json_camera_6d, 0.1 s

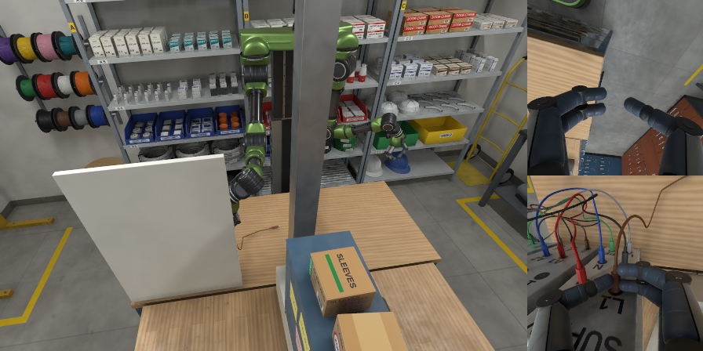R -158 199 1118, -21 81 54, 95 3 32, 3, tips 0 -9 126, 12 11 130, -12 11 131. L 740 -94 1616, 10 89 44, 95 -22 22, 22, tips 0 20 130, 12 -19 130, -12 -19 130. Base. Camera 1113, -3 -78 -63
{"right": {"position": [-0.158, 0.199, 1.118], "rotation": [-0.237, -0.583, 0.777, 0.948, 0.035, 0.315], "gripper": 0.003, "thumb": [0.000, -0.009, 0.126], "index": [0.012, 0.011, 0.130], "middle": [-0.012, 0.011, 0.131]}, "left": {"position": [0.740, -0.094, 1.616], "rotation": [-0.297, -0.396, 0.869, 0.950, -0.219, 0.225], "gripper": 0.022, "thumb": [0.000, 0.020, 0.130], "index": [0.012, -0.019, 0.130], "middle": [-0.012, -0.019, 0.130]}, "base": [0.000, 0.000, 0.000]}

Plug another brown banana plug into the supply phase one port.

{"right": {"position": [-0.156, 0.200, 1.117], "rotation": [-0.237, -0.583, 0.777, 0.948, 0.035, 0.315], "gripper": 0.000, "thumb": [0.000, -0.010, 0.127], "index": [0.012, 0.011, 0.129], "middle": [-0.012, 0.010, 0.129]}, "left": {"position": [0.740, -0.093, 1.615], "rotation": [-0.297, -0.397, 0.869, 0.950, -0.219, 0.225], "gripper": 0.022, "thumb": [0.000, 0.020, 0.130], "index": [0.012, -0.020, 0.130], "middle": [-0.012, -0.019, 0.131]}, "base": [0.000, 0.000, 0.000]}
